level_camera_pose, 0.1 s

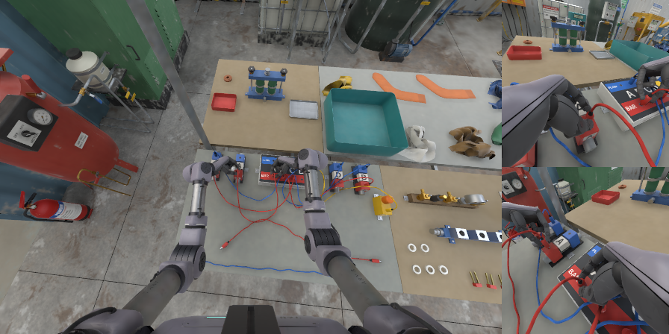R 117 801 273, -49 73 -47, -43 27 86, 2, tips 11 34 124, 21 57 125, 5 45 63, -12 43 56, -28 40 51. L -73 799 291, 66 73 -20, -21 -8 -97, 3, tips 13 -33 124, 21 -58 125, 5 -45 63, -12 -43 56, -28 -40 51. Base. Head 0 69. Camera 894, 0 93 36, 100 0 0
R529700318451573453457527586002t500500500i500500500m500500500r500500500l500500500 L482700323566573480479492403003t500500500i500500500m500500500r500500500l500500500 B500500500 E500500

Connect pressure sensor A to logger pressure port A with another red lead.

R529702318451573452457527586000t506520493i498481491m500499501r500499501l500499501 L482701322566573480479492403000t503488496i499511496m500500501
